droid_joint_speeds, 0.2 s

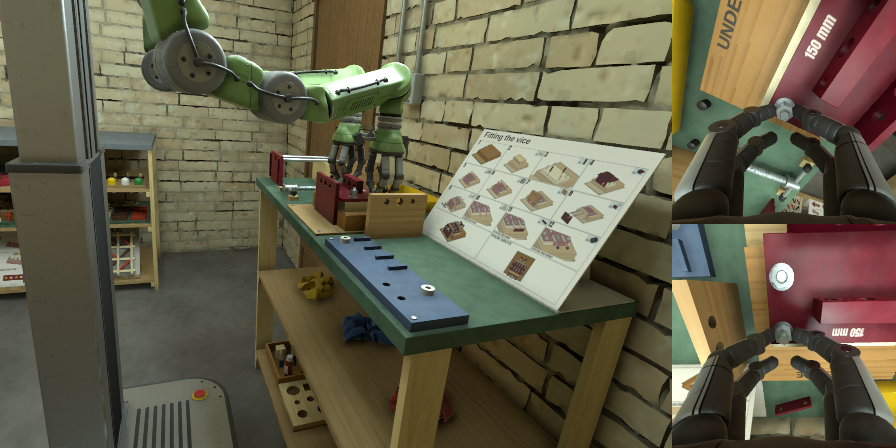R joints -13 14 50 43 129 135 52, 578 -83 949, 0 0 -100, 0 100 0, 16, tips 19 -16 147, 18 16 147, -18 15 147, -18 -15 147. L joints -12 0 79 19 42 -121 81, 552 93 949, 0 -1 -100, -90 -45 0, 16, tips 19 16 147, 18 -16 147, -18 -15 147, -18 16 146. Torso joints 771. Base. Camera 92 -975 1153, 37 88 -29, 93 -36 8

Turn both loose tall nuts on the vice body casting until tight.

[0.01, 0.04, -0.06, 0.03, -0.02, 0.02, 0.23, 1.00, 0.000, -0.002, 0.001, 0.000, -0.018, 0.000, 0.000, -0.010, 0.000, 0.000, 0.009, 0.000, 0.01, 0.03, -0.04, 0.02, 0.02, -0.02, -0.22, 0.91, -0.005, 0.007, 0.001, 0.000, -0.004, 0.001, 0.000, 0.012, 0.000, 0.000, -0.014, 0.000, 0.000, 0.000, 0.000, 0.00]
